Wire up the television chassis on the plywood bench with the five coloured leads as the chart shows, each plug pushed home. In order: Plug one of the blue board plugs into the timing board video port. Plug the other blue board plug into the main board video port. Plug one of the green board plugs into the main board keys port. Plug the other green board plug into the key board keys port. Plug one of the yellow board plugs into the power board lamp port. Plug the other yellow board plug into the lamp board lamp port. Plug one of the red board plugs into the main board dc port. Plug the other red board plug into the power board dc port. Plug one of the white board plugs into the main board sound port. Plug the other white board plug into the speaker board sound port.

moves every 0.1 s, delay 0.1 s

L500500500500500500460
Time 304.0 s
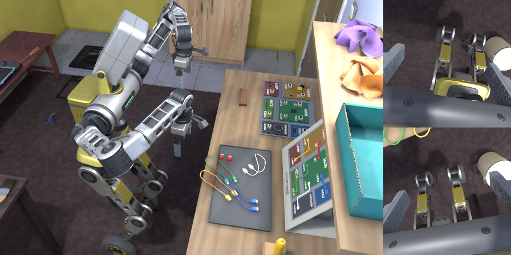C544 R490726463500600500471500404110e444683409 L491708538500600500471500404110e477667607

R500500493500502500500 L508501498496499501460
R499500482499504499500 L520503495490497503460
R499500470498507498500 L534508493484494506460
R497500460497511497500 L546512493478491507465e510528518
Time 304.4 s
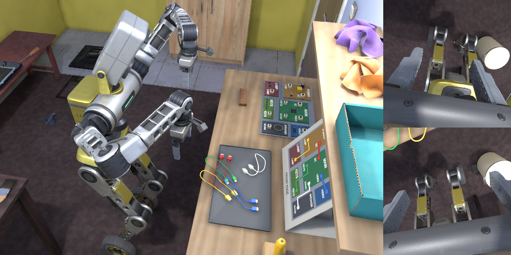C544 R490726458501600499467499406110e442684408 L496709536497599490475489404050e479669609

R496500455496513496500 L553517495475488506500e508533521
R494500454496514496500 L556522499475486505500e507535520
R492500454496515496500 L557527502475484505500e504536520
R491500454497516495500 L556529504475482504500
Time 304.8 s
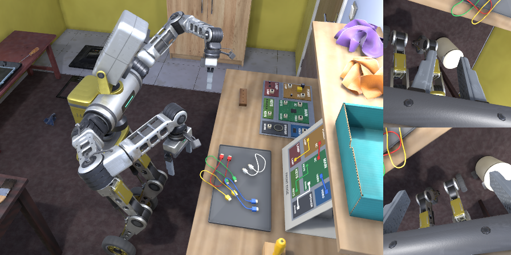C544 R488726438506600493449497414110e431687400 L520718535493589454495454412030e483683617

R490500454497516494500 L551530505476480503500
R489500454496516494500 L547528504476479503500
R487500455497516494500 L542523500476478503500
R486500456497516494500e469512492 L538516497476477503500
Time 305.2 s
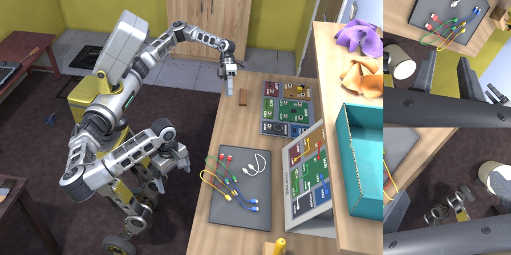C544 R484726418513598486429499429110e418693394 L541730537507566425521426436030e483698624

R484500456497515494500e470512494 L533508493476477504500
R482499457498514494500 L528501490476478505500
R482500460499512495500 L525496486477478507500
R484500465499510495500 L522492484477479508500
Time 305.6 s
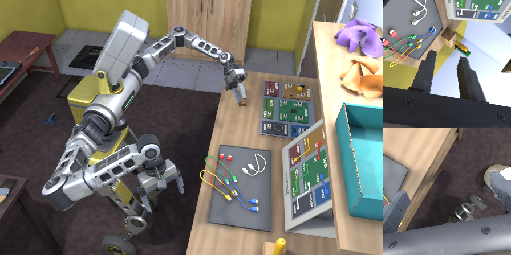C544 R477726399518596481415505447110e404699390 L555733534532538413542412477030e482707627

R487500473498508496500 L520489482477480510500
R489500480499506498500 L518489482478480513500
R493500487499503499500 L516490481479480515500
L513493481480481517500
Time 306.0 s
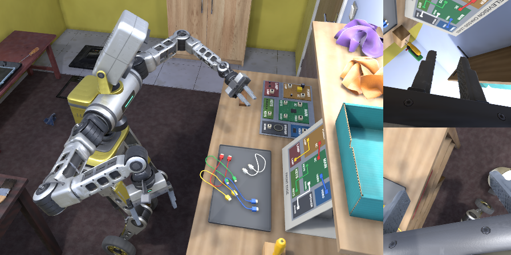C544 R472726388520595478411509456110e396705390 L564729527554517418557420521030e485711625

R500500499 L511497481481481519500e515498484
R501500500500500500500 L510500481482482520500
L507504480485482521500
L503507479487482522500
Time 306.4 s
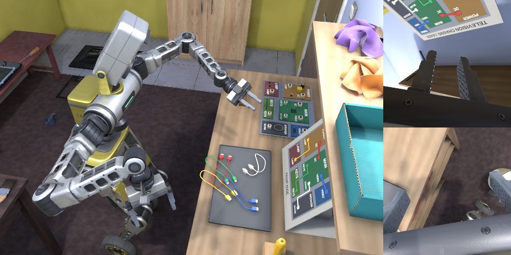C544 R471726387521595477410509456110e396705390 L569728518571514431565450557030e491710618

L499511478489481523500
L496514478491481524500
R500500500 L492514478493480524500
L488514479496479524500
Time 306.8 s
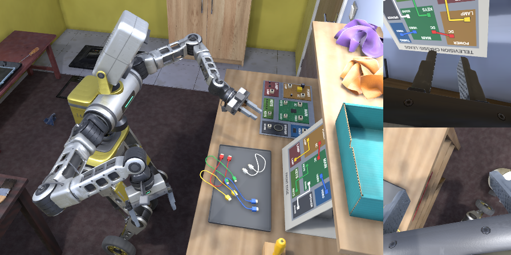C544 R471726387521595477410509456110e396705390 L568733509581531449557483580030e499705606

L484512480498477523500
L480507482501476521500
L478499484503474518500
L477489486504471514500
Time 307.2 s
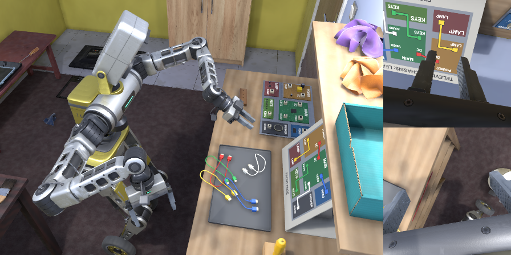C544 R471726387521595477410509456110e396705390 L561738500579557477528500596030e506699586

L475478487504470509500
L474467487503469505500
L476462489501470502500
L478462490500474499500e480477454
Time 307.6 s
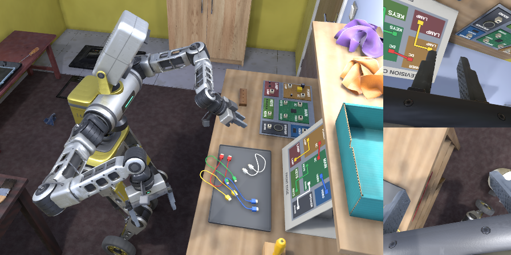C544 R471726387521595477410509456110e396705390 L550726494573567515483497598030e505690561

L483467493499480497500e478475465
L487475495499486497500e480479476
L493485497499492498500e487487486
L498494498
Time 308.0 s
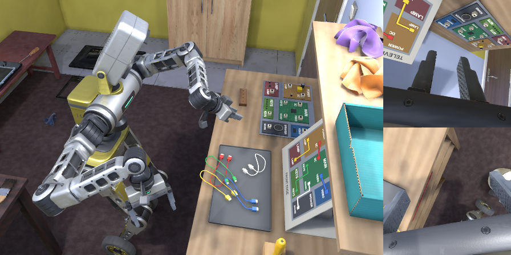C544 R471726387521595477410509456110e396705390 L543714491569565533457500590030e496681545

L500499500
hold
hold
B501500503
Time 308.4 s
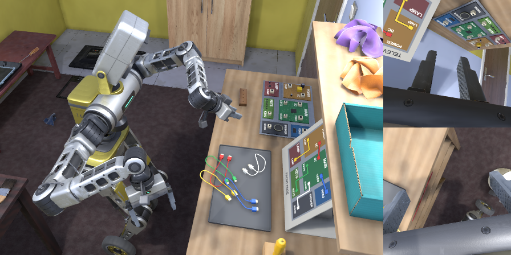C544 R471726387521595477411509456110e396705390 L543713491569564534456500590030e495679544

B505500512
B510500524
B514500536
R502500501 L502501501 B518501546
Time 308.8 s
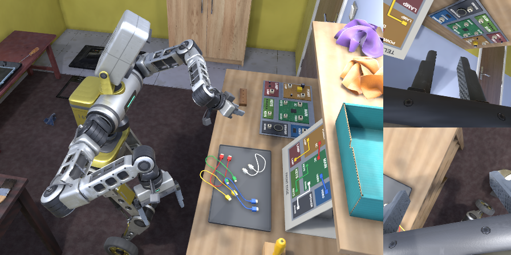C544 R481726389522595478413509452110e403705389 L547713497567564537452500587030e496679546

B522501556
L501501501500499500500 B525502563
L501501501 B527502569
R501500501 B529502574
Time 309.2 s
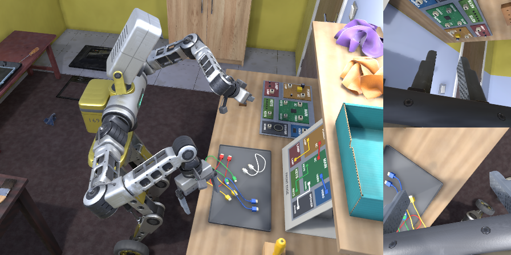C544 R512726403525595482423509437110e433705388 L559713520559564549436500577030e500679559

B530502577
B530502577
R500500500 B529502575
B528502572
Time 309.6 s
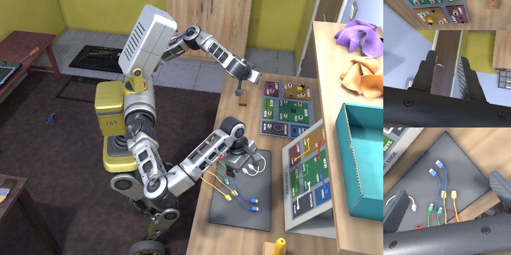C544 R550726428529595489439509421110e476705395 L568713553546564561420500560030e501679577

B526502567
B523501560
B520501552
L499499499 B516501542
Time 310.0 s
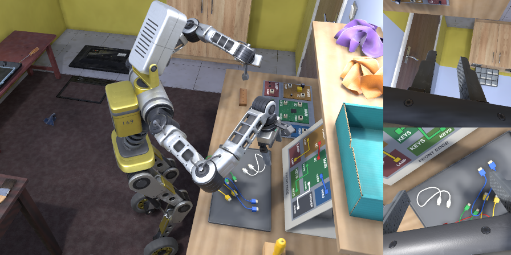C544 R576726456530595494456509411110e512705410 L569713582533564569410500543030e499679593

R499500499 B512501531
L500499499 B507500519
R499499498 L500499498
R499499497 L500500497500501500500 B501500497
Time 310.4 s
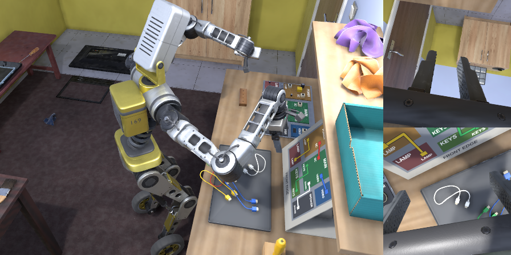C544 R585726469531595497464508407110e527705420 L567713594527564572407500536030e496679600

R499500498 B500500488
B500500480
B500500471
R500500499 L500499499 B500500463
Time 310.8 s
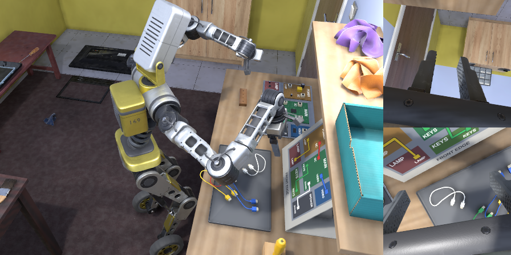C544 R582726463531595495460509409110e524705417 L570713588531564570409500541030e499679598

R500500499 B500500456
B500500450
L500500499 B500500443
R499500500 B500500437
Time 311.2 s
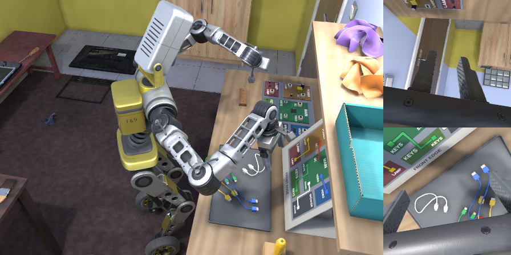C544 R572726444530595491447509416110e509705408 L578713570540564565415500553030e508679591

R499500499 B501500432
R500500499500501500500 B501500428
R500500500 B500500424
B499500421
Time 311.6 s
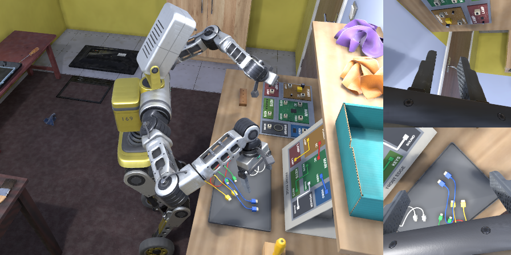C544 R553726419527595485430509429110e484706398 L586713541553564555428500570030e521680577

B500500419
B500500419
B500500419
B500500419
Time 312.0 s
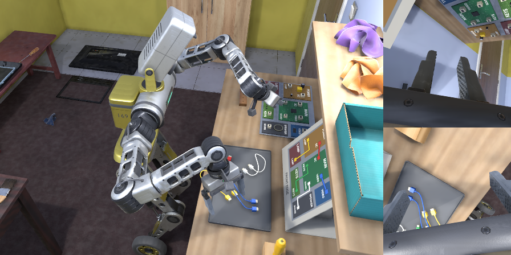C544 R524726397523595479415509449110e452706392 L586713507565564540448500585030e532680557

B500500420
B500500423
L500500500 B500500427
B500500431
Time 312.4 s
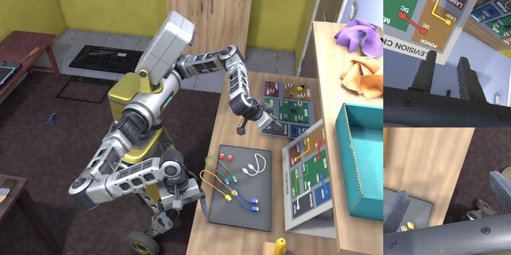C544 R491726382517595474405509471110e421706395 L578713474573564523469500595030e537680536

B500500435
B500500441
B500500448
R501500500 B500500454
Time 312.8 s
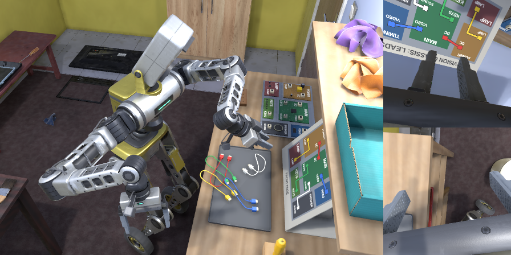C544 R463726376512595471401509489110e396706403 L566713450576564509488500599030e538680518

B500500461
L501500501 B500500469
B500500478
R501500500 B500500486
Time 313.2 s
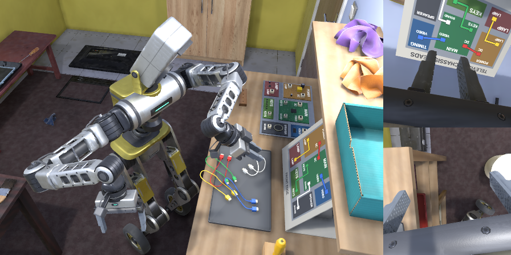C544 R447726375508595470400509500110e382705410 L557713438577564501499500600030e537680507

R502500500500499500500 L501500501
hold
hold
hold
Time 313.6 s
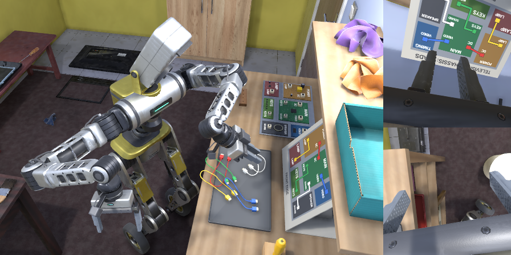C544 R445726375508595470400509501110e379705412 L556713436576564499501500600030e537679505

hold
L500512497e498499499
L500526493499501501500e499503497
L500538489497502502500e504513495
L500548488496502502500e507521493
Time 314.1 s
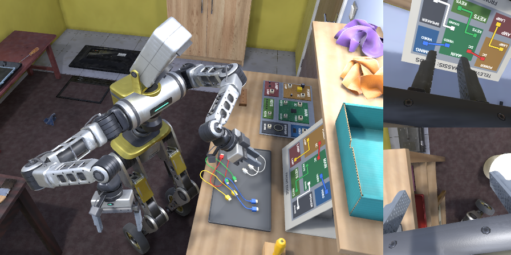C544 R445726375508595470400509501110e379705412 L556718435576565498502501600030e536680504

L498554488497502501500e506526491
L494555489498503501500e502526488
L489556492501502499500
L486554496503501498500
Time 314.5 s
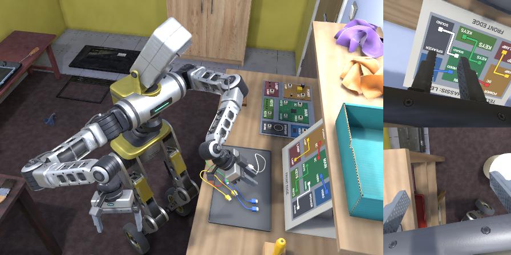C544 R445726375508595470400509501110e379705412 L555741430575566493505505600030e538690500

L488548500504501498500
L492540503
L496531504
L499522504501500500500
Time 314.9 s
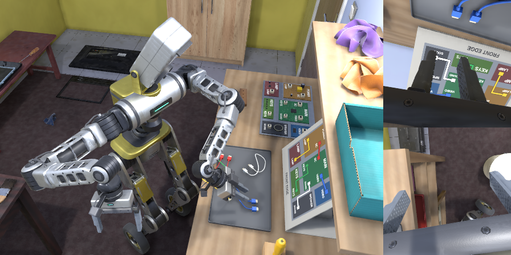C544 R445726375508595470400509501110e379705412 L550762429576564495506501600030e536702494

L500511503
L500503501500500500500
hold
hold
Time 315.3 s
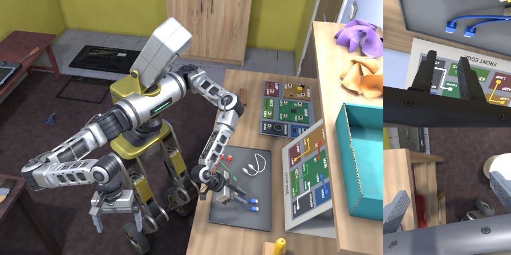C544 R445726375508595470400509501110e379705412 L550768430577564495506500600030e536705493

L505507500500500500496
L511513499
L515518499
L516520499
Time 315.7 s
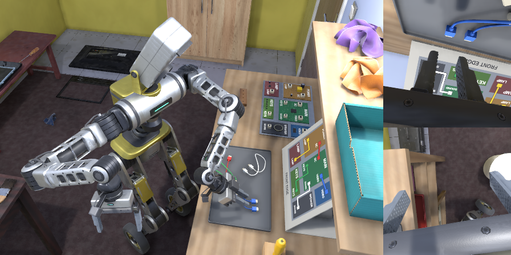C544 R445726375508595470400509501110e379705412 L553772430577564495506500600026e537707494

L515522500
L514520500
L510518500
L506515500
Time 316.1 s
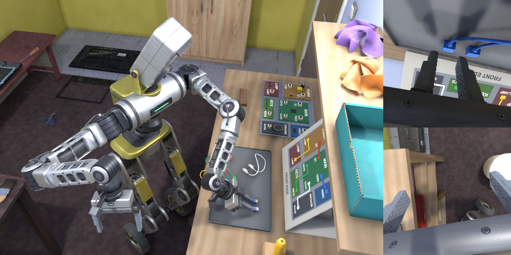C544 R445726375508595470400509501110e379705412 L559781430577564496506500600026e538713494

L504510499
L502506500
L500503500
L500501500
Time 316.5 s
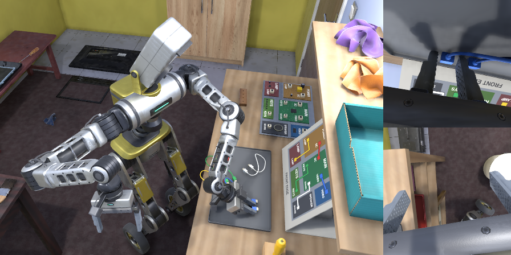C544 R445726375508595470400509501110e379705412 L561785430577564495506500600026e538717494

hold
hold
L500500500500500500474
hold
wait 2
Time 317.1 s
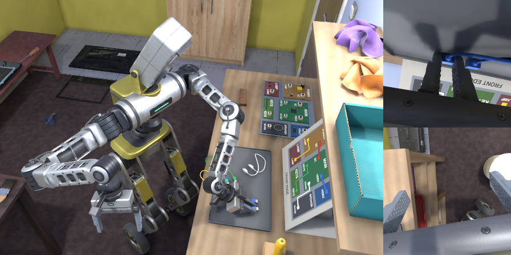C544 R445726375508595470400509501110e379705412 L561785430577564495506500600016e538717494

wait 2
L500487500
L500472500499500501500
L500457500496498502500
L500448501492495504500e510467511
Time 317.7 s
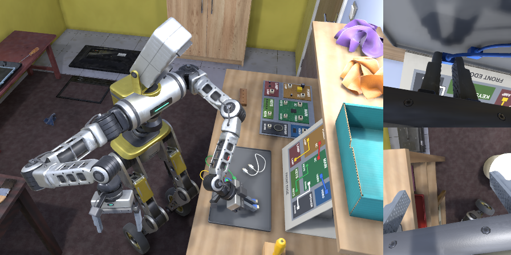C544 R445726375508595470400509501110e379705412 L561779430576564495506501600016e539713495

L501443502487493508500e514464517
L501443503483492511500
L501447503482492514500
L501451503482492515500
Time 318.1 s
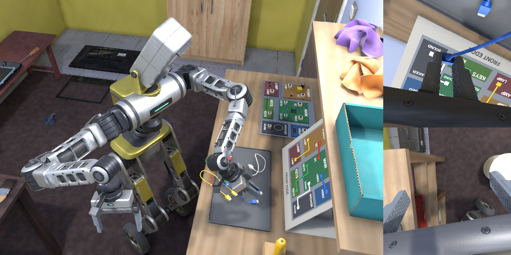C544 R445726375508595470400509501110e379705412 L561755431570571489496520598016e546699503

L501455503482492516500
L501457504482492516500e514485526
L501458504483492516500e511486523
L501458504484491516500
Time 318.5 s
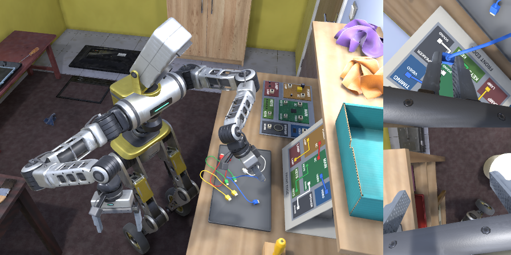C544 R445726375508595470400509501110e379705412 L561735432554580475477543588016e553691515

L501458506485490517500
L502457510485489517500
L501457517486488516500
L500458524487486516500
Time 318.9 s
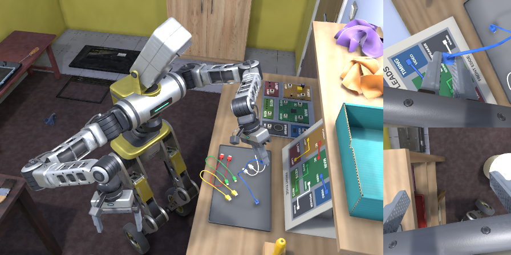C544 R445726375508595470400509501110e379705412 L561716435538584462453553570016e557687524

L500463535488484515500e508489533
L499470544490482514500
L498480551491482513500
L498490555491481513500
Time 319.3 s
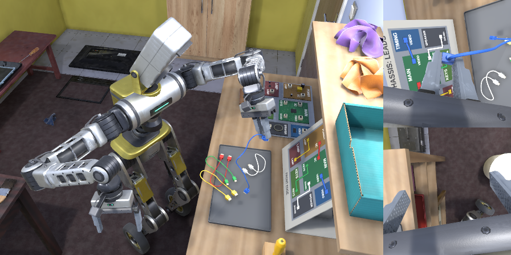C544 R445726375508595470400509501110e379705412 L561699450529584454427551545016e560683539

L499497557492480513500
L498502557492480514500
L497504557493480514500e501514553
L498505557493480513500e496514553
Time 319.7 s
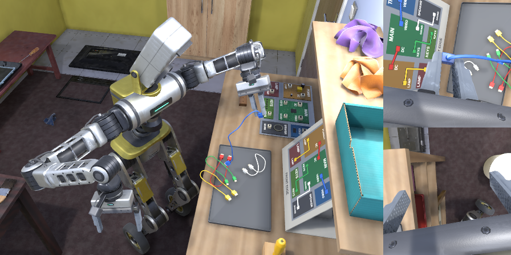C544 R445726375508595470400509501110e379705412 L560697474527582450409539514016e564688561

L498504557493480512500
L498504558494480513500
L497504559494480513500
L497505560494479512500
